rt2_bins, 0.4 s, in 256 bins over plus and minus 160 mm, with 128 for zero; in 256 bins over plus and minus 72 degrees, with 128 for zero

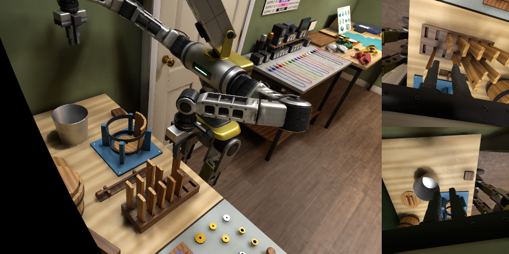R 481 -381 392, 0 0 -100, -96 -28 0, 16. L 379 239 236, 1 0 -100, 99 11 1, 25. Base. Camera 815 708 864, -55 -56 -62, -78 61 14

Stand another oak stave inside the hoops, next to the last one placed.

0 128 128 128 128 128 128 217 129 144 101 128 128 128 198 128 128 128
